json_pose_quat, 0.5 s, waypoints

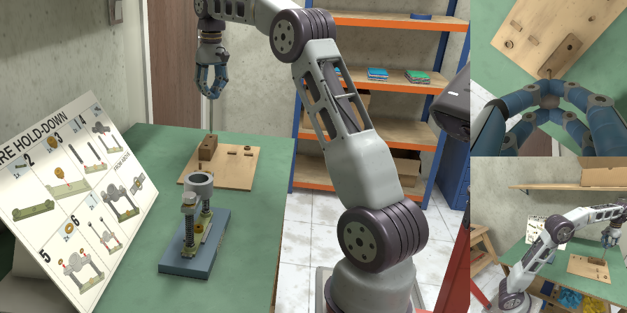R 767 -473 189, -1 0 -100, 72 69 -1, 0, tips 19 -3 145, 18 6 145, -18 5 146, -18 -4 146. Base. Camera 491 690 533, 15 -90 -42, -98 -18 3
{"arm": {"position": [0.767, -0.473, 0.189], "rotation": [0.005, -0.394, -0.919, 0.002], "gripper": 0.000, "thumb": [0.019, -0.003, 0.145], "index": [0.018, 0.006, 0.145], "middle": [-0.018, 0.005, 0.146], "ring": [-0.018, -0.004, 0.146]}, "base": [0.000, 0.000, 0.000]}

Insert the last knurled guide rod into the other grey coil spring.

{"arm": {"position": [0.741, -0.351, 0.269], "rotation": [0.004, -0.200, -0.980, 0.001], "thumb": [0.019, 0.028, 0.121], "index": [0.018, -0.038, 0.109], "middle": [-0.018, -0.039, 0.109], "ring": [-0.018, 0.040, 0.108]}}
